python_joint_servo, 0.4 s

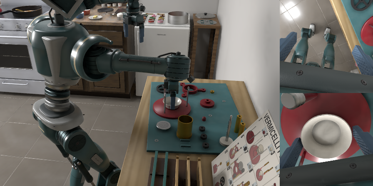R joints 98 65 -117 111 -95 71 -86, 406 -314 906, -1 -2 -100, -73 -68 2, 99. L joints 112 11 -87 87 -69 98 -102, 416 -16 1160, 0 0 -100, 0 -100 0, 110. Torso joints 431. Base. Camera -459 -1047 1608, 57 65 -50, 74 -67 -1
right.servo_j([1.708, 1.127, -2.045, 1.942, -1.653, 1.239, -1.503])
right.gripper.move(0.099)
left.servo_j([1.951, 0.196, -1.525, 1.523, -1.202, 1.703, -1.782])
left.gripper.move(0.110)
torso.move(0.431)
base.move(0.000, 0.000, 0.000)

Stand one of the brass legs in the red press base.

right.servo_j([1.736, 1.139, -2.029, 1.957, -1.632, 1.277, -1.507])
right.gripper.move(0.102)
left.servo_j([1.952, 0.197, -1.525, 1.524, -1.202, 1.703, -1.781])
